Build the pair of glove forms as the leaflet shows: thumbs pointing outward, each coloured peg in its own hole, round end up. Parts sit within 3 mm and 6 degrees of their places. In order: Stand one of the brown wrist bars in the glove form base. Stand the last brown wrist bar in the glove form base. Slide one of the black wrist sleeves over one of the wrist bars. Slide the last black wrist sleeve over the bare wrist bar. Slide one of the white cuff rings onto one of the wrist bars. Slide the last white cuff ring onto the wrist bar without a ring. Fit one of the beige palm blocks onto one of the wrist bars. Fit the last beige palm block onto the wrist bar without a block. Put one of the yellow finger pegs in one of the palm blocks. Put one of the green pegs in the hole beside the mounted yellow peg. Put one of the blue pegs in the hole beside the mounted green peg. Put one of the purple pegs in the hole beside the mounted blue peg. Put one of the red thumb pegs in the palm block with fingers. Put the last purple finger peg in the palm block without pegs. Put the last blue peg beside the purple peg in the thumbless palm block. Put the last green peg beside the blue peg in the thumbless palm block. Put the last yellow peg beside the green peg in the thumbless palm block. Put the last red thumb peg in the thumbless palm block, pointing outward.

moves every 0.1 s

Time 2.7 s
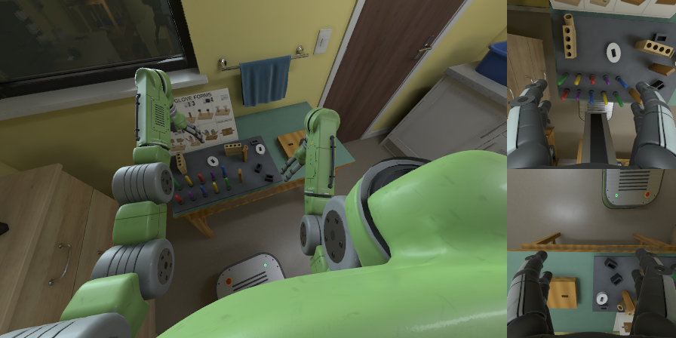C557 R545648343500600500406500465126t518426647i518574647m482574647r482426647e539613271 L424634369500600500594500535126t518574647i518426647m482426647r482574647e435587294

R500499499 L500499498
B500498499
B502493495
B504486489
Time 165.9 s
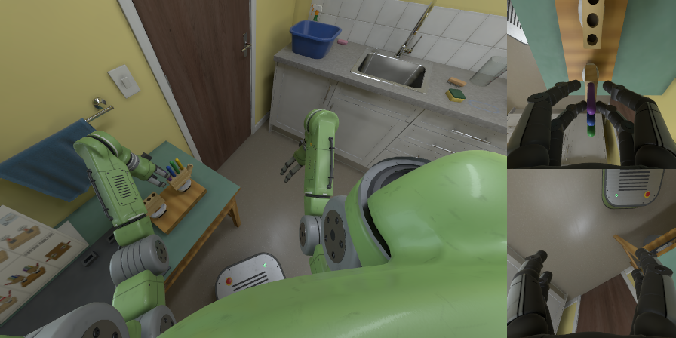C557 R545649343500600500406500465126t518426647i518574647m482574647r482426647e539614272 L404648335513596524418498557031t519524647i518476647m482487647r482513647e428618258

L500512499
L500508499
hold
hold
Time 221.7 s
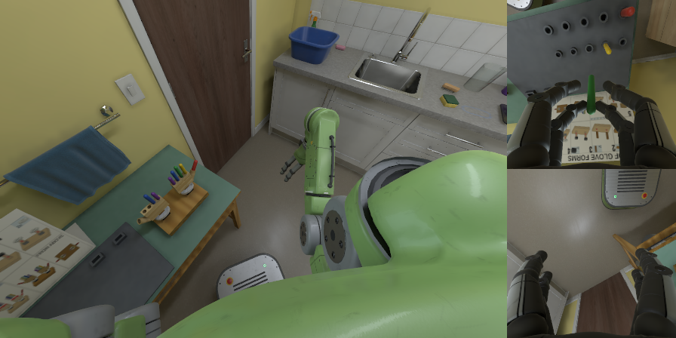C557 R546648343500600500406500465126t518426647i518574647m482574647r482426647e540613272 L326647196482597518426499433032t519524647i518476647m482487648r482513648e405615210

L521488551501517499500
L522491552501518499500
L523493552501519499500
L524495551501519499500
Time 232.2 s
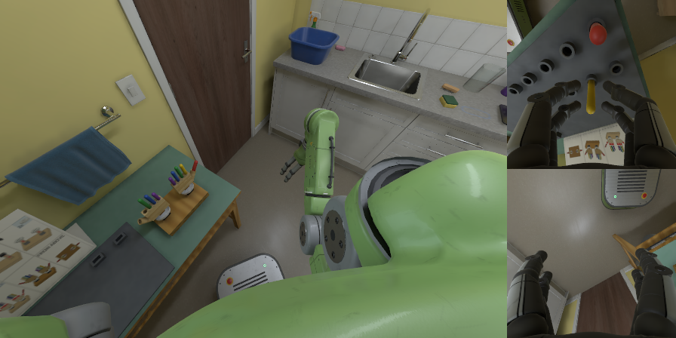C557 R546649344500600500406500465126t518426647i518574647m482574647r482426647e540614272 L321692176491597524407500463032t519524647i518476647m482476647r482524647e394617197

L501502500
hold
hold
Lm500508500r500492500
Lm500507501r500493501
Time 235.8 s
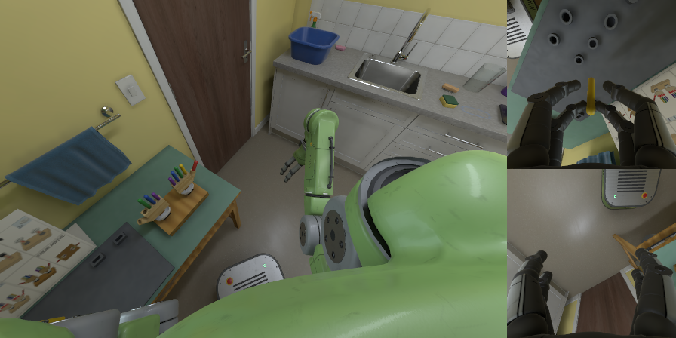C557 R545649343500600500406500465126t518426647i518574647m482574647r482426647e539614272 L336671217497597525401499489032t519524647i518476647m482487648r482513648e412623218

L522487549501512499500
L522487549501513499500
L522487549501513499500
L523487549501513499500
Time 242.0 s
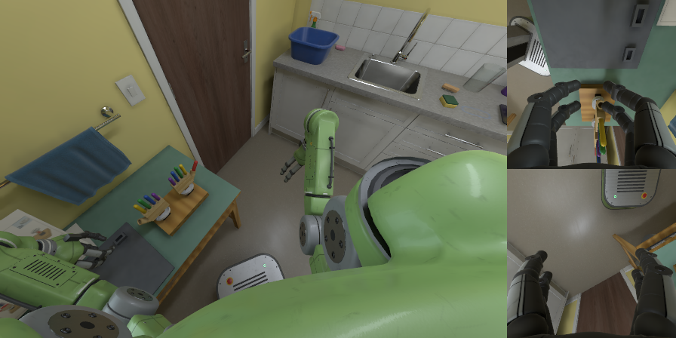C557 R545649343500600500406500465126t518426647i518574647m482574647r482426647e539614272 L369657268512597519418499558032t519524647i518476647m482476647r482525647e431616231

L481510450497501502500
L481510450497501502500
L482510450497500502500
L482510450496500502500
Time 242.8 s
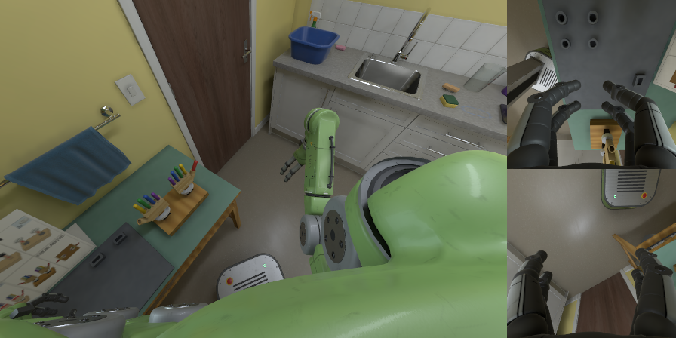C557 R545648343500600500406500465126t518426647i518574647m482574647r482426647e539614272 L352665226509599512420500559032t519524647i518476647m482476647r482525647e423615224

L482511450
L482511450497500502500
L481510450496501503500
L481510450496501503500
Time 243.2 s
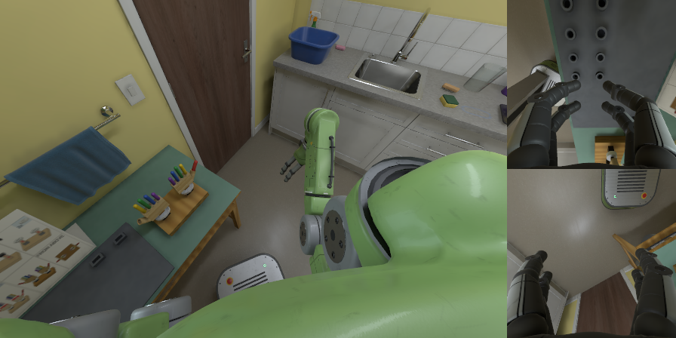C557 R545648343500600500406500465126t518426647i518574647m482574647r482426647e539614272 L344670205506599508420500560032t519524647i518476647m482476647r482525647e415616218

L482510451497501503500
L482510451497501503500
L481511451497500503500
L481511451497500503500
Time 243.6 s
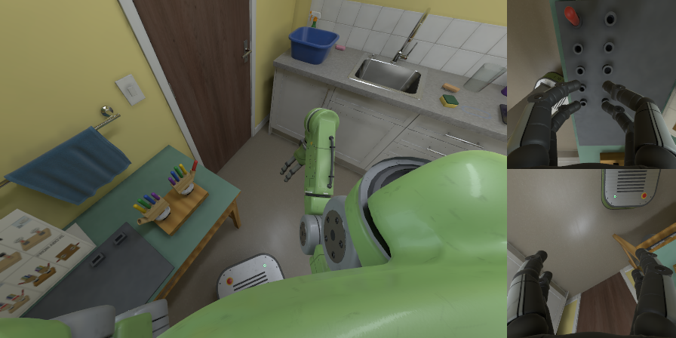C557 R545648343500600500406500465126t518426647i518574647m482574647r482426647e540614272 L337675187504600505421500561032t519524647i518476647m482476647r482525647e406615209

L482511450
L482511451497501502500
L482511454497501503500
L484511458
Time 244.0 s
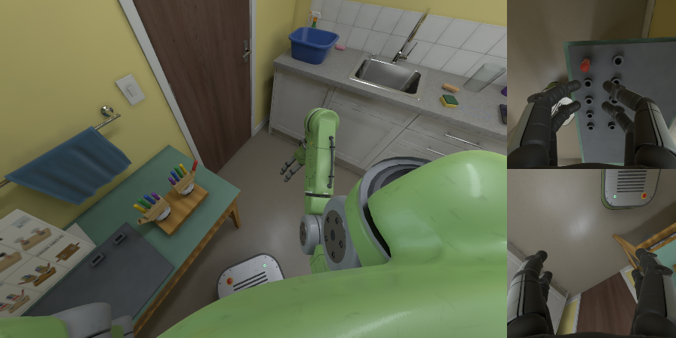C557 R546648344500600500406500465126t518426647i518574647m482574647r482426647e540614272 L329681163502600502421500562032t519524647i518476647m482476647r482525647e395611198

L488510467498500502500
L491508478498500502500
L495504490
hold
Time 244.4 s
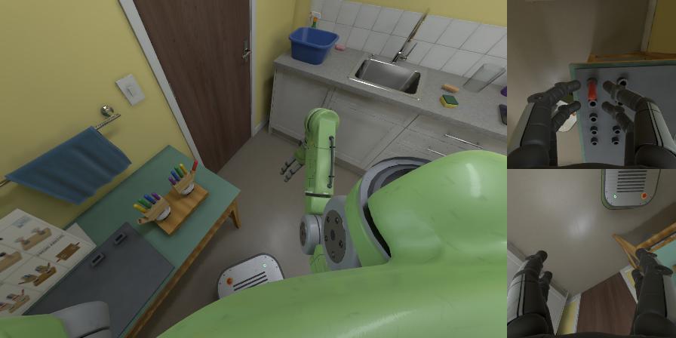C557 R546648344500600500406500465126t518426647i518574647m482574647r482426647e540614273 L325685153501600501421500562032t519524647i518476647m482476647r482525647e389607192

hold
hold
hold
hold
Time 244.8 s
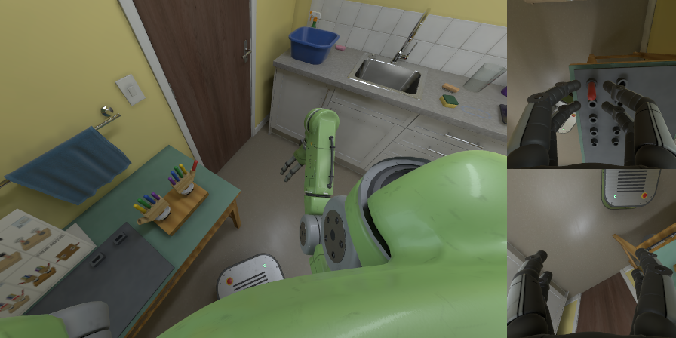C557 R546648344500600500406500465126t518426647i518574647m482574647r482426647e540614272 L324685153500600500421500562032t519524647i518476647m482476647r482525647e389607192

L500500500
hold
hold
hold
L501505501
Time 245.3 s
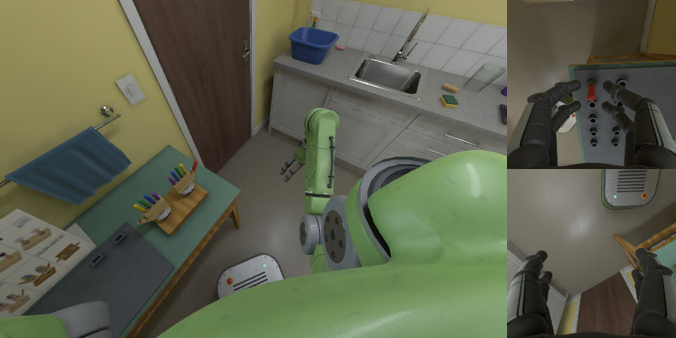C557 R546648344500600500406500465126t518426647i518574647m482574647r482426647e540614272 L324685153500600500421500562032t519524647i518476647m482476647r482525647e389607192

L501511501
L502515502
L501516501499500501500
L501516501
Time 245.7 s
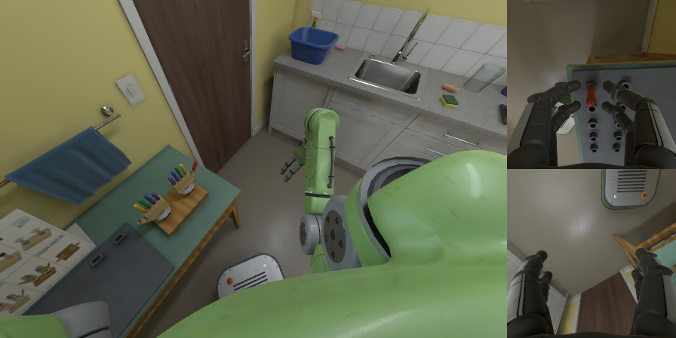C557 R546648344500600500406500465126t518426647i518574647m482574647r482426647e540614272 L324691154500600500421500562032t519524647i518476647m482476647r482525647e389609192

L501513501
L502507501
hold
hold
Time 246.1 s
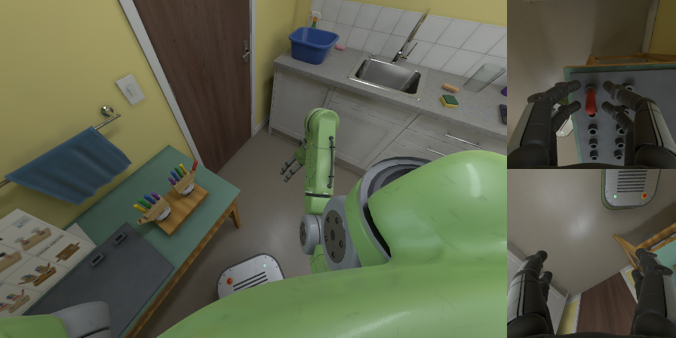C557 R546648344500600500406500465126t518426647i518574647m482574647r482426647e540614272 L325695154500600500421500562032t519524647i518476647m482476647r482525647e389610192

hold
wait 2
Lm500508501r500492501
hold
Lm500508500r500492500
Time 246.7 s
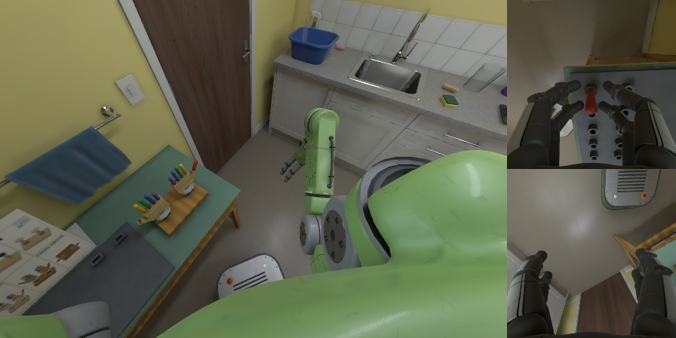C557 R546648344500600500406500465126t518426647i518574647m482574647r482426647e540614272 L325695154500600500421500562032t519524647i518476647m482482648r482519648e389610192

Lm500507499r500493499
hold
Lm500504499r500496499
Lm500506498r500493498
Lm500508498r500491498
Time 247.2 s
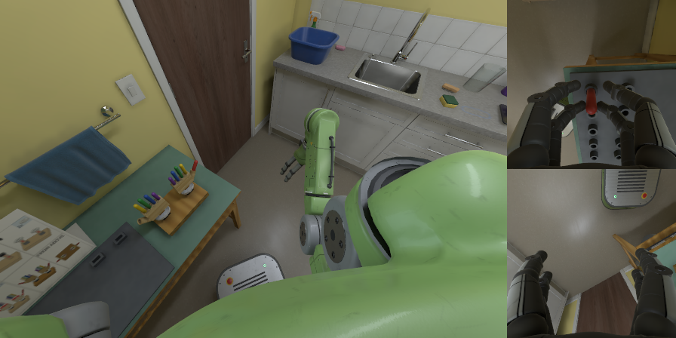C557 R546648344500600500406500465126t518426647i518574647m482574647r482426647e540614272 L325695154500600500421500562032t519524647i518476647m482485647r482515647e389610192

Lm500510497r500489497
Lm500512496r500488496
Lm500513495r500488495
hold
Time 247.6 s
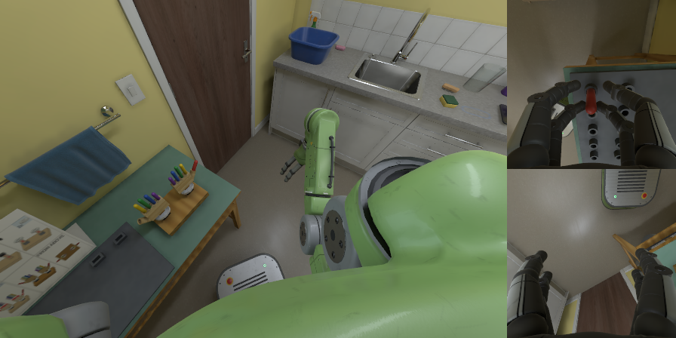C557 R546648344500600500406500465126t518426647i518574647m482574647r482426647e540614272 L325695154500600500421500562032t519524647i518476647m482485647r482514647e389610192

hold
hold
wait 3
L501489500
L502480501
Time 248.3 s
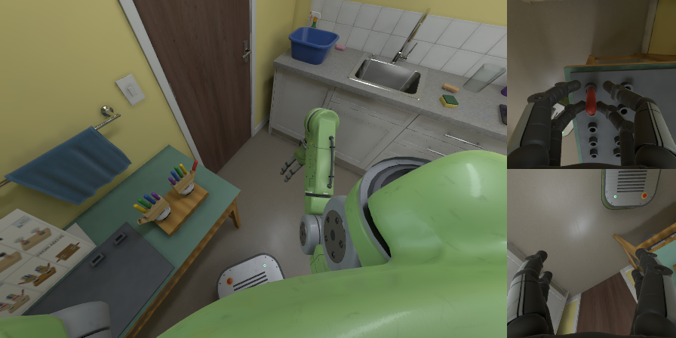C557 R546648344500600500406500465126t518426647i518574647m482574647r482426647e540614273 L325692154499600499421500562032t519524647i518476647m482485647r482514647e389610192

L503478504
L505480511501500499500
L509483524503500498500
L513487537504500497500
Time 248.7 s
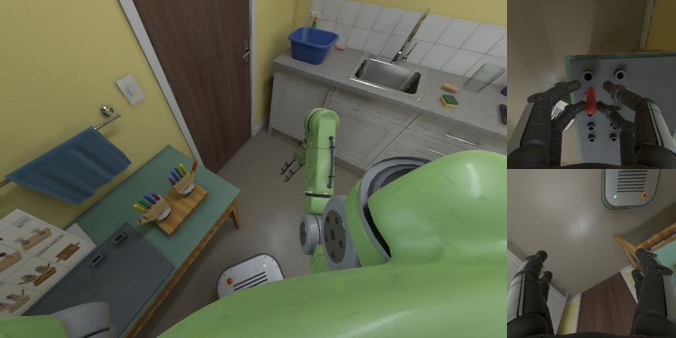C557 R546648344500600500406500465126t518426647i518574647m482574647r482426647e540614273 L327684161501600502421499562032t519524647i518476647m482485647r482514647e393611196

L517489546505500495500
L518489551506499495500
L518489552507499495500
L518490552507499494500
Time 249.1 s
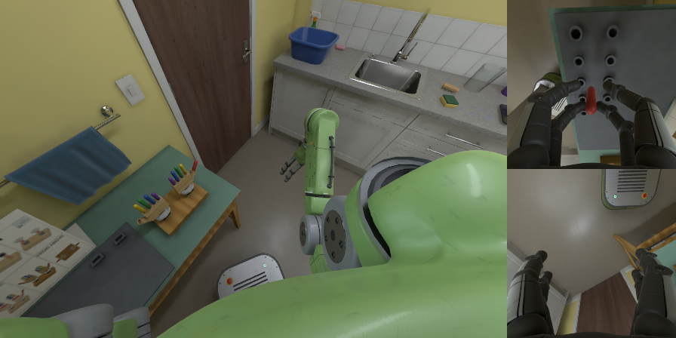C557 R546648343500600500406500465126t518426647i518574647m482574647r482426647e540614272 L334679182506599509421499561032t519524647i518476647m482485647r482514647e401615205

L518490552507499494500
L519491552508499494500
L519491552508500493500
L518491552508500493500
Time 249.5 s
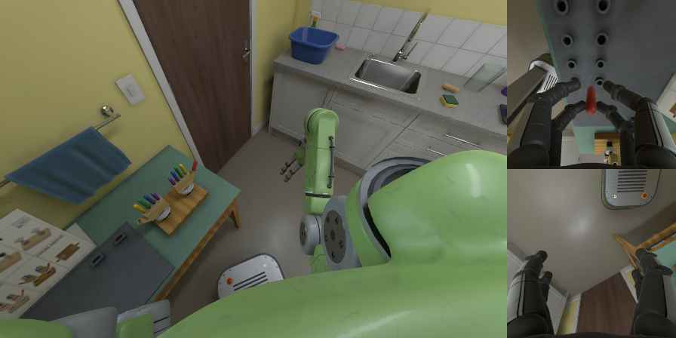C557 R545648343500600500406500465126t518426647i518574647m482574647r482426647e540614272 L342675205514597519420500560032t519524647i518476647m482485647r482514647e407615213

L518491552509499494500
L519491552509499494500
L519491552509499493500
L519491552508499494500
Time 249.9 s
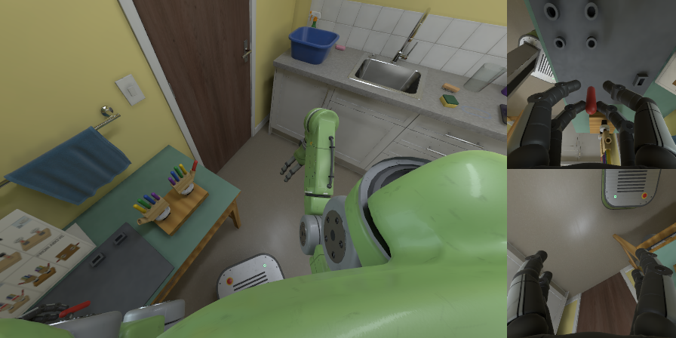C557 R545648343500600500406500465126t518426647i518574647m482574647r482426647e539614272 L350672227522593530419500559032t519524647i518476647m482485647r482514647e412615219

L519491552508499494500
Re500501500 L519491552509499494500e509498511
L518491552509499494500
L518492552508499494500
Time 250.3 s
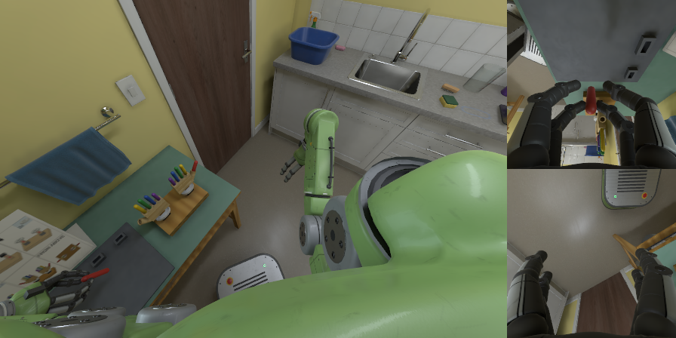C557 R545649343500600500406500465126t518426647i518574647m482574647r482426647e539614272 L357668250528587540418500558032t519524647i518476647m482485647r482514647e416616224

L519492552508499495500
L519492552508499495500
L519492551507499495500
L518492550506500496500
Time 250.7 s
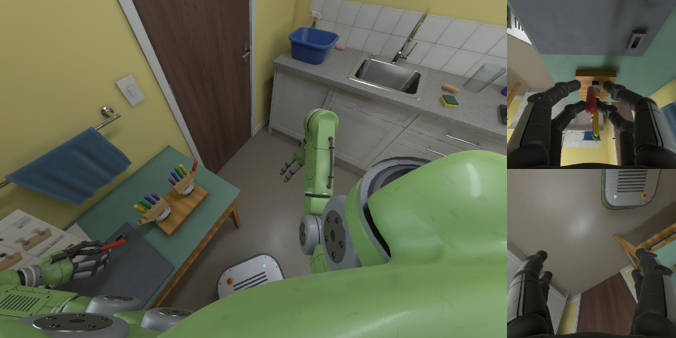C557 R545649343500600500406500465126t518426647i518574647m482574647r482426647e539614272 L365665272534581548418500557032t519524647i518476647m482485647r482514647e420620229

L516493545506500496500
L514496537505499497500
L509502523504499498500
L505506511
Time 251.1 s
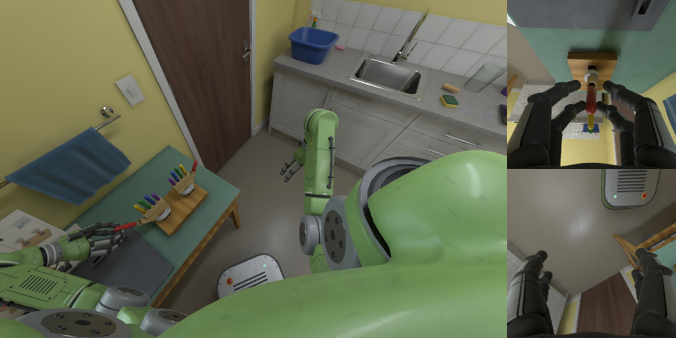C557 R545649343500600500406500465126t518426647i518574647m482574647r482426647e539614272 L370664285536577552418500557032t519524647i518476647m482485647r482514647e421624232

L502505503
hold
L500500499
hold
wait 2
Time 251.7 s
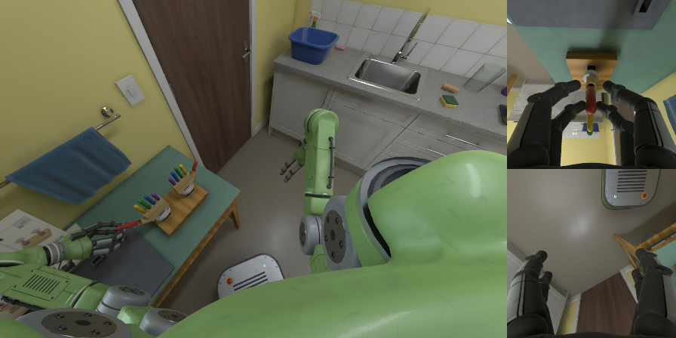C557 R545649343500600500406500465126t518426647i518574647m482574647r482426647e539614272 L370665286536577553417500556032t519524647i518476647m482485647r482514647e421625232

hold
L501500498
hold
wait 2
L501501502
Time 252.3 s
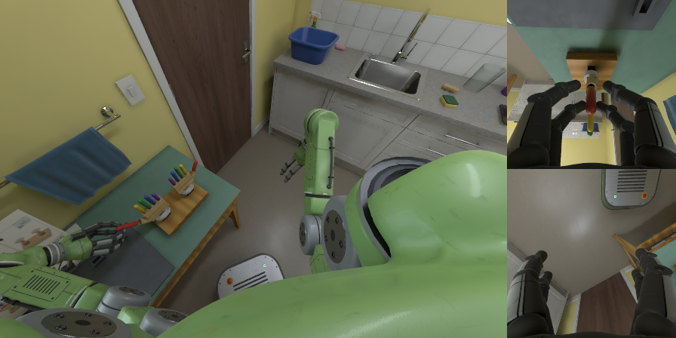C557 R545649343500600500406500465126t518426647i518574647m482574647r482426647e539614272 L370665286536577553417500556032t519524647i518476647m482485647r482514647e421625232

L502503503
L503504503
L504505503
L504505504
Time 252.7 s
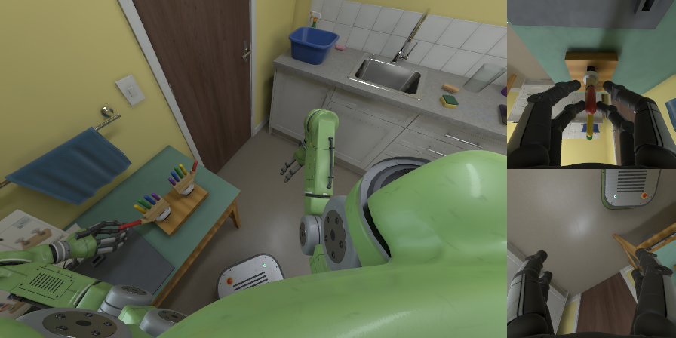C557 R545649343500600500406500465126t518426647i518574647m482574647r482426647e539614272 L371668288536577553417500556032t519524647i518476647m482485647r482514647e422626232

L504505504e501508501
L505508505
L506510507
Re500499500 L504507505e501515502
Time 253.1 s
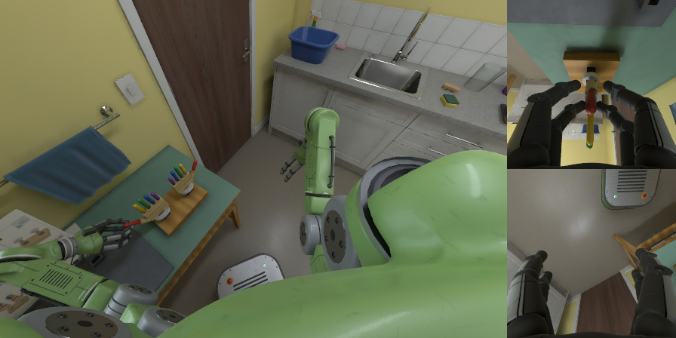C557 R545648343500600500406500465126t518426647i518574647m482574647r482426647e539613272 L373670291536577553418500557032t519524647i518476647m482485647r482514647e423630233

hold
hold
hold
Lm500498500r500502500
Lm500492500r500507499
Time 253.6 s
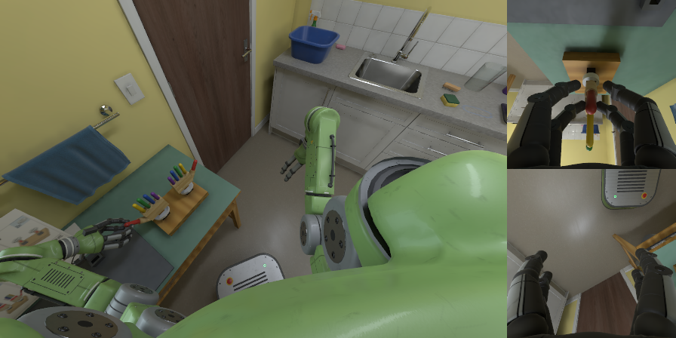C557 R545647343500600500406500465126t518426647i518574647m482574647r482426647e539612272 L373670291536577553417500556032t519524647i518476647m482485647r482514647e423631233

Lm500494499
Lm500493499r500507499
L501499499m500495500r500507500
Lr500504500
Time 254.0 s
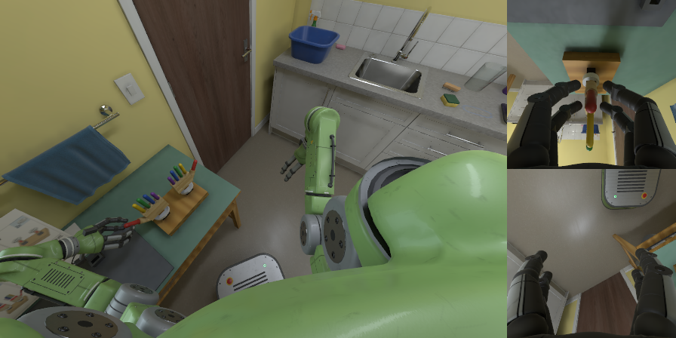C557 R545647343500600500406500465126t518426647i518574647m482574647r482426647e539612272 L373670291536577553417500556032t519524647i518476647m482477647r482523646e423632233

Lm500499500r500502501
hold
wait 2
L497492494t500506500i500494500m500495500r500505500
L493482488t500511500i500489500m500489500r500510500
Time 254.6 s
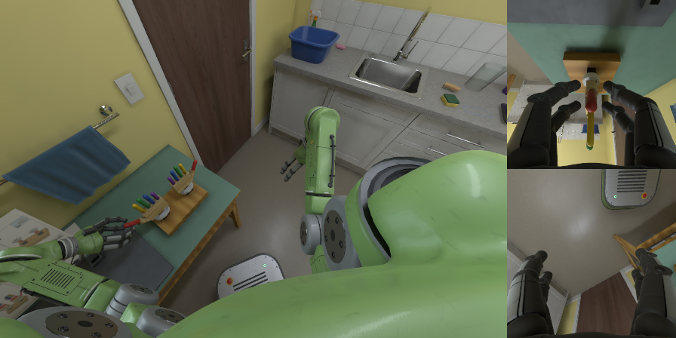C557 R545647343500600500406500465126t518426647i518574647m482574647r482426647e539612272 L373669290536577553417500556034t519525647i518475647m482475647r482526647e423631233

L489471483t500511500i500489500m500489500r500511500
L488464481499500500500m500492500
L487460480i500496500
L488460481
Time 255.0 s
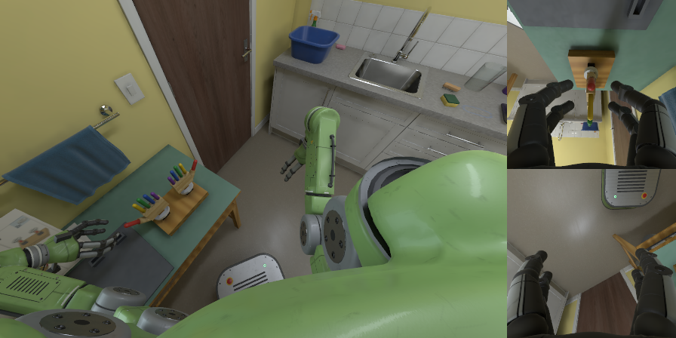C557 R546647343500600500406500465126t518426647i518574647m482574647r482426647e539612272 L368657284536577553417500556055t519536647i518465647m482465647r482536647e418623232

L490467484
L493476488
L497486494
hold
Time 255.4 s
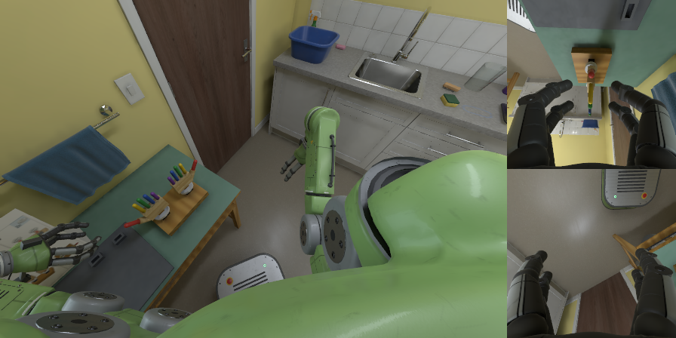C557 R545647343500600500406500465126t518426647i518574647m482574647r482426647e539612272 L364644278536577553417500556056t519536647i518464647m482464647r482536647e416609231

hold
hold
hold
hold
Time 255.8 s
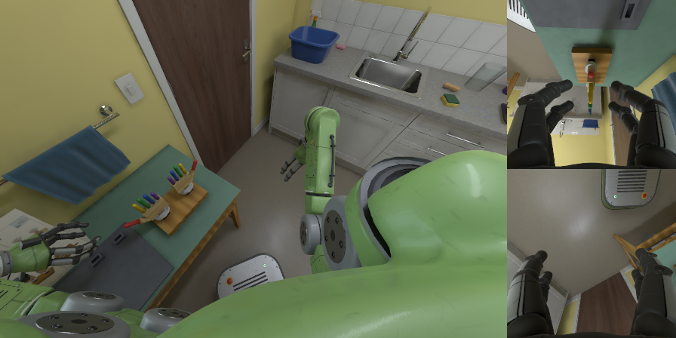C557 R545647343500600500406500465126t518426647i518574647m482574647r482426647e539612272 L364644278536577552417501556056t519536647i518464647m482464647r482536647e416609231

hold
hold
hold
hold
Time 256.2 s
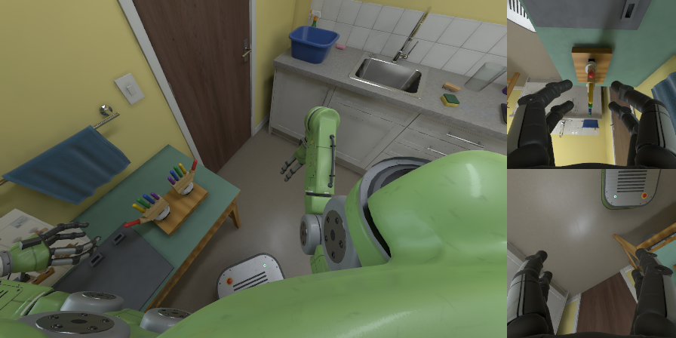C557 R545647343500600500406500465126t518426647i518574647m482574647r482426647e539612272 L364644278536577552417501556056t519536647i518464647m482464647r482536647e416609231

done
